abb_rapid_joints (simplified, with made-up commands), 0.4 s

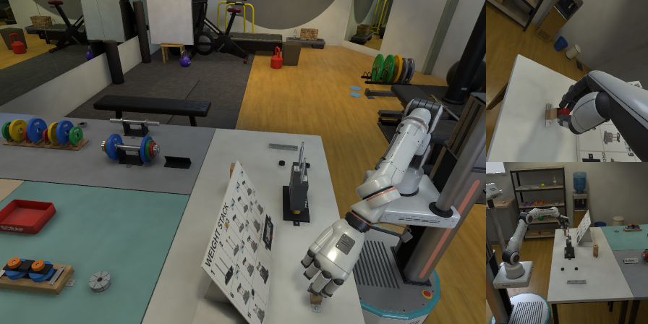R joints -58 37 67 -29 44 -9, 509 652 84, 23 -12 -97, 49 87 1, 15, tips 22 45 177, 34 80 178, 9 83 178, -14 57 94, -31 56 85. Torso joints 408. Base. Camera 690 1161 807, 7 -83 -56, -99 -10 3
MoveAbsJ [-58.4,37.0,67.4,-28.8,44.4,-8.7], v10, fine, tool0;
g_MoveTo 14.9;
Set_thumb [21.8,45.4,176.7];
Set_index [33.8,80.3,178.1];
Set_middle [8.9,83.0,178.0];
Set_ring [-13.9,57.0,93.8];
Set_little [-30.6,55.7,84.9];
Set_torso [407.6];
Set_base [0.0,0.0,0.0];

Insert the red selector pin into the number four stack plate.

MoveAbsJ [-58.4,36.9,67.0,-28.8,45.0,-9.2], v20, fine, tool0;
g_MoveTo 0.0;
Set_thumb [22.5,63.9,171.1];
Set_index [32.3,70.2,175.1];
Set_middle [8.0,76.8,173.7];
Set_ring [-13.8,57.0,86.7];
Set_little [-29.1,57.0,78.1];
Set_base [0.1,0.0,0.0];
